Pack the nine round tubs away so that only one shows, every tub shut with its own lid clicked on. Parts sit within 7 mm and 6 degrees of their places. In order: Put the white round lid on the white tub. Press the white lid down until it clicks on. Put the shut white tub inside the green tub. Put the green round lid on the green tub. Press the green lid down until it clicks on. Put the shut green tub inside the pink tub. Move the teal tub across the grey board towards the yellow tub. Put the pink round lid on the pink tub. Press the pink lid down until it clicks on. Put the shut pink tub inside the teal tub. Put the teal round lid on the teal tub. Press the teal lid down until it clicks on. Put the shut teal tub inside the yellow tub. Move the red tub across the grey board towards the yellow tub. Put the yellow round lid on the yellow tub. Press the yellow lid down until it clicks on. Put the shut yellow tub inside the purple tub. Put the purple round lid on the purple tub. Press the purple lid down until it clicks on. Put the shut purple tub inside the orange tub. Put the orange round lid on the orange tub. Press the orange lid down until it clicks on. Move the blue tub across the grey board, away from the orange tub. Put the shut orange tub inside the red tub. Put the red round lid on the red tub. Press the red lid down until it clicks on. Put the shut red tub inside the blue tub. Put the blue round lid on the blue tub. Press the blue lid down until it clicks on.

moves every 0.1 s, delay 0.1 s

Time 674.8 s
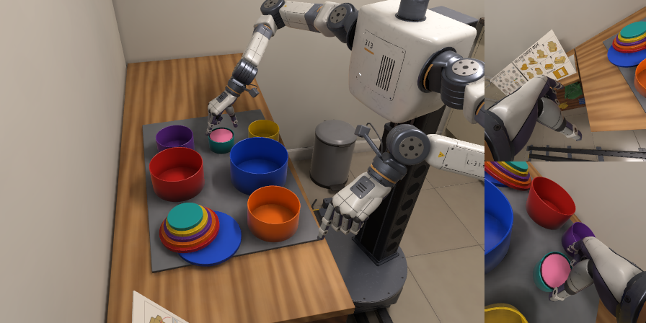C540 R476711545498600498412498453070t515488623i515601625m506544579r490540566l478539560e528636632 L552666391500600500588500547072t515512623i516395624m506456574r490460567l478461560e654627384

hold
hold
Re503506501
hold
Re506513501
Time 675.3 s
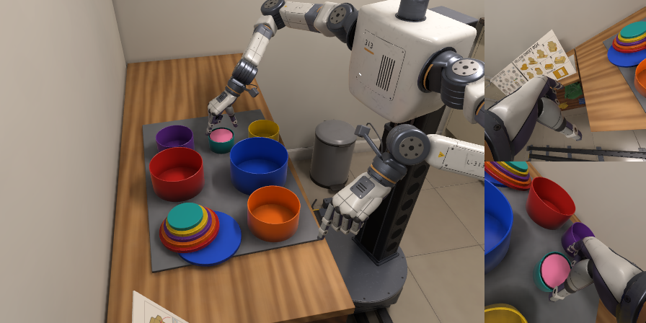C540 R476711545499600498412498453070t515488623i515601625m506544574r490540566l478539560e529638632 L552666391500600500588500547072t515512623i516395624m506456574r490460567l478461560e654627384

Re507515501
Re508517501
Re508517501
Re508517500
Re510521499
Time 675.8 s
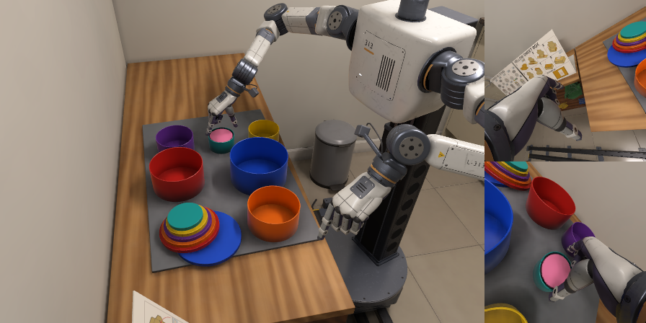C540 R476711545499600498412498453070t515488623i515601625m506544574r490540566l478539560e532645632 L552666391500600500588500547072t515512623i516395624m506456574r490460567l478461560e654628384

Re511523498
R500500500e513527497
Re515531495
Re517535492
Re519539489
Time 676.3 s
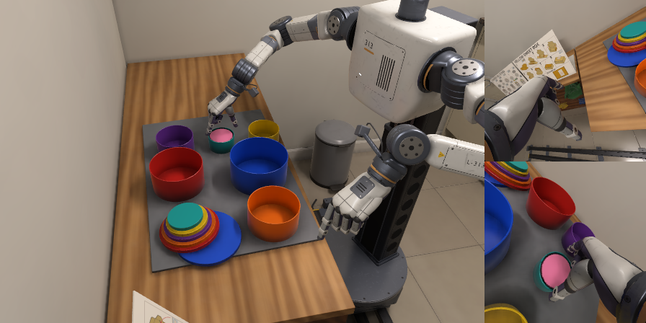C540 R476710545499600498412498453070t515488623i515601625m506544574r490540566l478539560e539658631 L551666391500600500588500547072t515512623i516395624m506456574r490460567l478461560e654627384

Re517534489
hold
hold
hold
R499490497500500499500i500504499 L497492502
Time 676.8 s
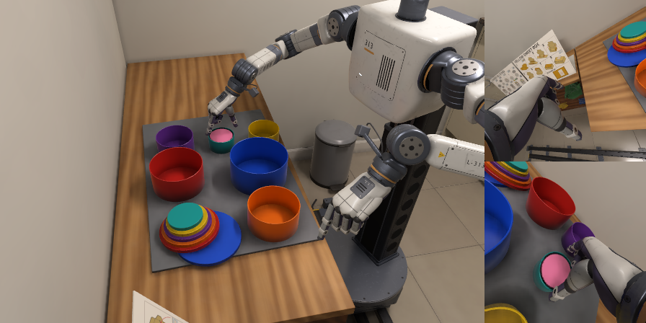C540 R476710545498600498412498453070t515488623i515601625m506544574r490540566l478539560e543667628 L552666391500600500588500547072t515512623i516395624m506456574r490460567l478461560e654627384

R497480491499500499500i500501500 L491484504501499500500
R490475477497499498500t500505501i500496501l500501499 L477485510502498501500t500493502i500507502m500500499r500500499l501500499
R485479463495498496500i500497501l501500500 L463495517504497502500t500496501i499504501m500501500
R479483451494497494500t500505501 L451507522505497502500t500496501i499504501
R477488445493496494500t500510502i500493501m500500499l501500500 L445514524505497503500t500494501i500506501
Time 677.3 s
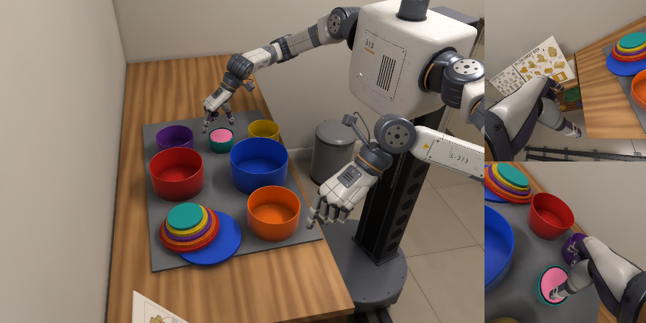C540 R472701533503600493413499451064t515493624i515600626m506544574r490540566l479539559e534671618 L539662397498600504587500550065t515508624i515399625m506457574r490460566l479461559e640631382

R478492444493496494500t500504500i500497500m500500501 L444519525505496503500t500483503i500517503m500500497r500500498l500500498
R479494445492496495500t500505500i500498499m500500501 L446521527505496503500t500495500i500505500m500499500r500500501l500500501
R479496446493497495500i500499499m500500501 L447522527505496503500i500500499r500500501e447515510
R479498446493497495500t500506501i500494501m500500499 L447524526504496503500i500495498m500500502
R479500446493497495500t500504500i500496500m501500500 L446524524504496503500t500500499i500501499
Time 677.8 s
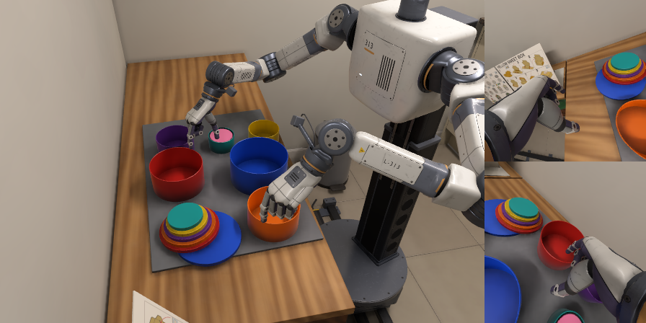C540 R462698507514597482416502446053t515500625i515593626m506544574r490540566l479539559e521677593 L513672409493599512584499555054t515501625i515407626m506456574r490460566l479461560e614639385

R479500446492497495500t500508501i500492501m500500499r500500499 L447526525505496503500t500497500i500504500
R479501447492497495500t501518500i501482500m500500497r500500497l500500498 L448526524505496504500t500496500i500505500
R479500447493497495500t500502499i500498499m499500500r500500501l500500501 L448526525505496504500t500496500i500505500
R479502448493497495500t499498499i499502499m500500501l500500501 L448526525505496503500t500496500i500504500
R479504448493497495500t499496499i499504499r500500502 L449528524505497503500t500496500i500505500
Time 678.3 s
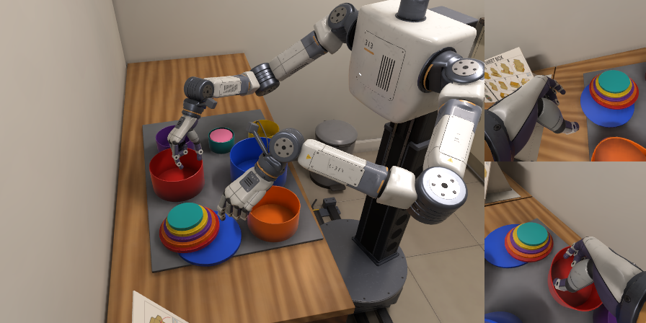C540 R453698481524593472419503441039t516509625i516584626m506543573r490540566l479539559e514675568 L488684421488597520580498560046t515496625i515413625m506457575r490460566l479461560e592648397

R480508450493497495500t500501500 L450531523504497503500t500496500i500505500e462513533
R481510452494498496500t500504500i500496500 L453533522504497503500t500496500i500505500e464511534
R484513460495499496500t500504500i500496500 L460532518503497503500t500497500
R487515468495499497500t500513499i501488499m500500498r500500498l500500498 L468530515503497503500t500497500i500502500
R491515479t500503500i500496500m501500500r500500499l500500499 L478525509t500497500
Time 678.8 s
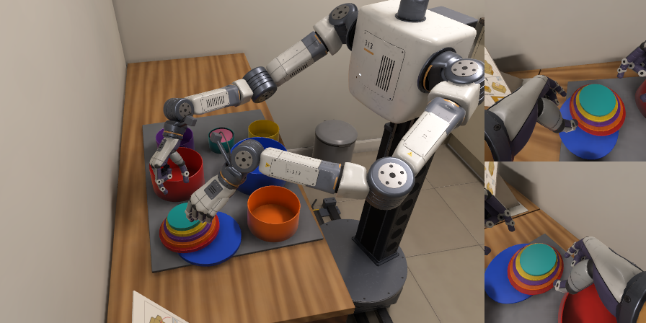C540 R445703459533588465422504437032t515514624i515579625m506544574r490540566l479539559e510666545 L467698430484595525577497563038t515491625i515419626m506457575r490460566l479461560e575653412

R494514486498499499500t501513498i501487498m500500498r500500498l500500498 L486520506t500496500
R497509494499500500500t500496500i500505500m500500501r500500501l500500501 L494511502500499501500t500498500i500503500
Rt500495500 L498505501t500492499i501510499m500500498r500500498l500500498
Lt500499500i499500500m499500500r500500499l500500499
Li500497500r500500501
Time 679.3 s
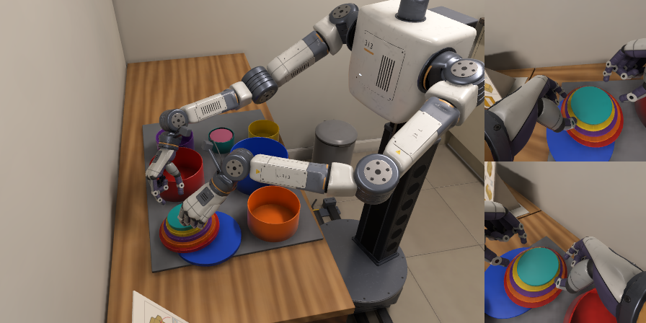C540 R444707456533587463422503437032t515515624i516579625m506544574r490540566l478539559e510663540 L463704432482595526577497564028t515484624i516426625m506457573r490460565l479461559e573655417

Lm500500501r500500501l500500501
Li500498500
hold
L500500499
R500500500
L500500499
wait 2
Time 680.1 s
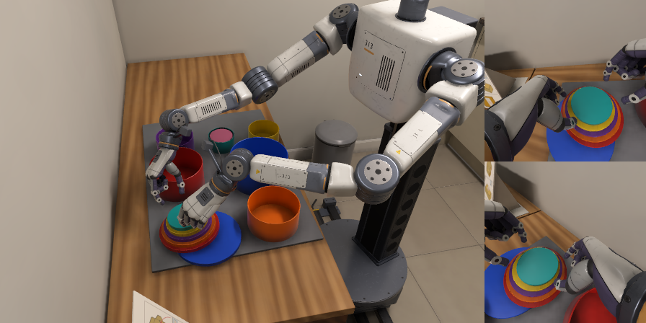C540 R444707456533587463422503437033t515514624i516580625m506544574r490540566l478539559e510663540 L463704432482595526577497564033t515487625i515420625m506457574r490460566l478461560e573655416

R501506498t500504500i500498500 L501507499501500500500t500497500i500503500
R502513497t500506500i500496500m500500498r500500498l500500498 L502514498t500495500i500505500m500500497r500500498l501500498
R503517497t500503500i500498500m500500501r499500500l501500500 L502518498t500497500i500502500m500500499r500500499l501500500
R503516497t500504500i500496500m500500498r500500498l501500499 L500516499t500495499i500504499m500500498r500500498l501500499
R503513497t500499500i499500500m500500501r500500501l500500501 L499513502t499500500i500499500m500500502r500500501l500500501
R503509497l500500501 L499510503t500501500i500499500
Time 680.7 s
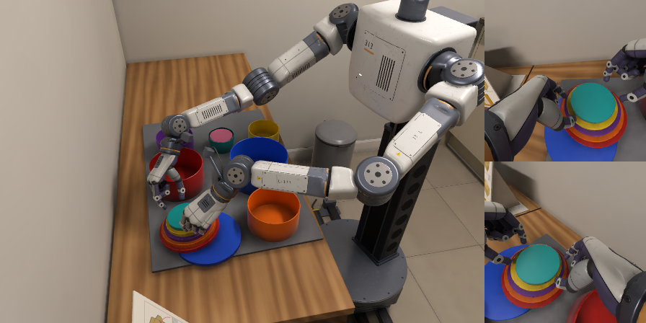C540 R445713455533587463422503437026t515519624i516576625m506544573r490540565l479539559e512664538 L464710431482595527577497564026t515481624i515425625m506457573r490460565l479461559e573658418

R505505496 L497506505
R506501493 L495503506t500501500
R506499492 L494501508
R505499493 L495502507
R503499495 L496501506
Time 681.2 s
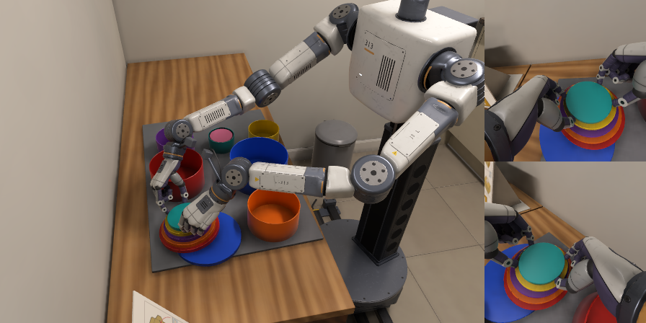C540 R447714452533587464422503437029t514517624i514578625m506544574r490540566l479539560e513665537 L462712433482595526577497564029t512483624i515423625m506457574r490460566l479461559e571658420

R503497496i501499501 L497499505t504500500
R502495496t503500501i502498501 L497497505
R502493496 L498494505t506499500
R502489497t504501501i502497500 L498489505i501502501e498493498
R503486497t505501500i502497500 L499485504t504496500i501504500m500500499
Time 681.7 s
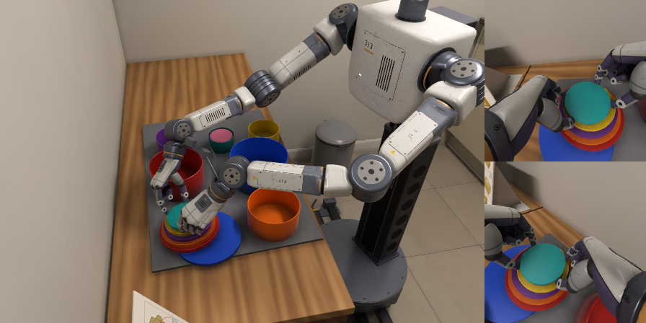C540 R447713452533587464422503438030t512516625i514579626m506544574r490540566l479539560e512665538 L462711433482595526576497565030t512484624i514422625m506457574r490460566l479461559e571658420

R503485497i502496500 L498485504t503495500i501505500m500500497r500500498l500500498
R503488496t506502500 L498487504t503496500r500500497
R503492496 L498492505501501500500t504497500i502502500m500500497l500500497
Rt506502500i503496500 Li501502500r500499498
R503498496 Lt505498501
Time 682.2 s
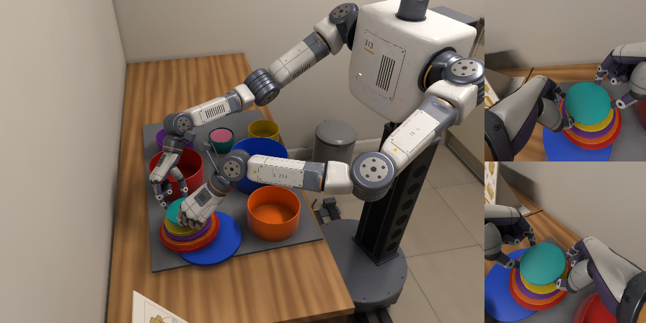C540 R447708452533587464422503438030t514516625i514578626m506544574r490540566l479539560e512665539 L462706433483595526576496564029t511484624i514423625m506457571r490460563l478461557e571655419

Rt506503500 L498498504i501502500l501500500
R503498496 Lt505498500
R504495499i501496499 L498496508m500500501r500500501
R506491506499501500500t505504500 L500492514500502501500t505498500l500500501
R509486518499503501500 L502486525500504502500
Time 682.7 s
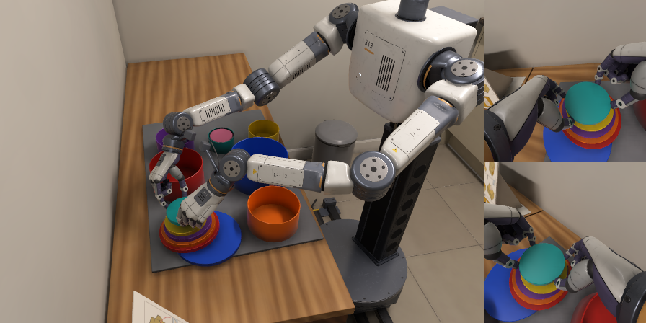C540 R447707453533587464422503438030t515515625i516577625m506544574r490540566l479539560e512666541 L462705434483595526576496564030t511484624i514422625m506457571r490459563l479461557e571655419

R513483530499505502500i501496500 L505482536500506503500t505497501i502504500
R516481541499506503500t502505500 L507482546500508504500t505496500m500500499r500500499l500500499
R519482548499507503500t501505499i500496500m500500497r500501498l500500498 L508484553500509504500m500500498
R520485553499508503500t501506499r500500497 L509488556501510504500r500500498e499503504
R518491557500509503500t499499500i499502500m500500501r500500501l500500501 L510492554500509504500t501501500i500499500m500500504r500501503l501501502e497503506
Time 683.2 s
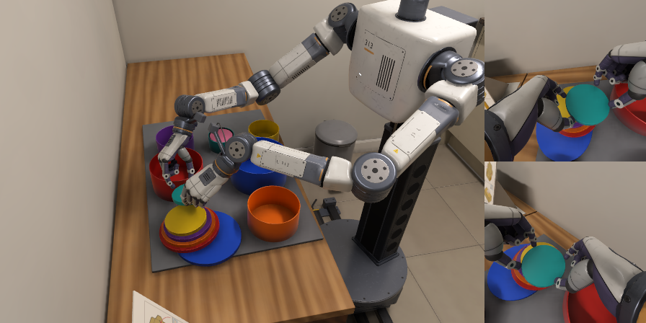C540 R452699470525588460416499445025t516519624i516574625m506544573r490541565l479539559e516678564 L465698452481594527583501556025t515481624i515425625m506457570r490459563l478461556e571656419

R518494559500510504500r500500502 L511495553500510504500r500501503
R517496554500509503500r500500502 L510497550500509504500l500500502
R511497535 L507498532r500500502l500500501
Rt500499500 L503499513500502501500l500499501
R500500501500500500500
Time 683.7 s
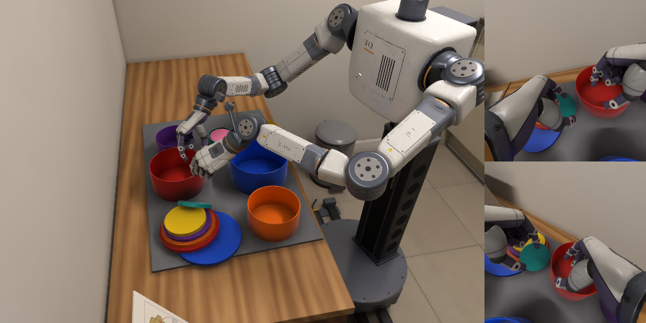C540 R459697492515589457410494457028t515517624i515577625m506544574r490540566l478539560e524683583 L469695473479593530589506545028t515483624i515423625m506457574r490460566l479461559e570658422

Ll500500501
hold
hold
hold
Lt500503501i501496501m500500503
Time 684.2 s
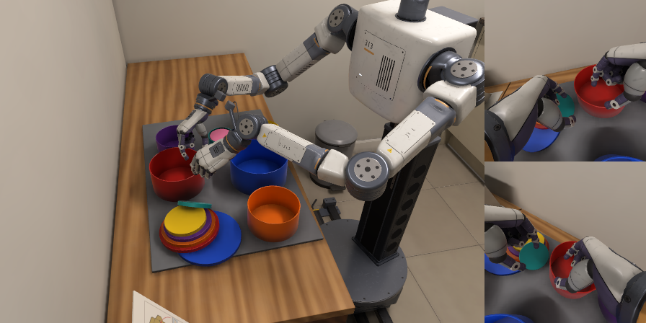C540 R459697492515589457410494457028t515517624i515577625m506544574r490540566l478539560e524683583 L469696473479593530589506545028t515483624i515423625m506457574r490460567l478461560e570658422

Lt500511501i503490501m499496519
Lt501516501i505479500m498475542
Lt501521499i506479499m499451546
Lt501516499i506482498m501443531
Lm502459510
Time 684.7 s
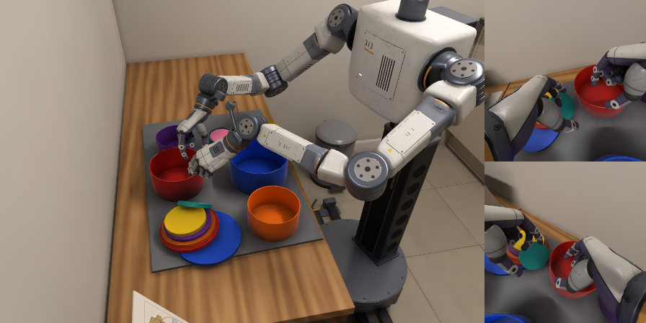C540 R459697492515589457410495457028t515517624i515577625m506544574r490540566l478539560e524683583 L469696473479593530589505545075t516502625i521401626m504424622r490460567l478461560e570658422

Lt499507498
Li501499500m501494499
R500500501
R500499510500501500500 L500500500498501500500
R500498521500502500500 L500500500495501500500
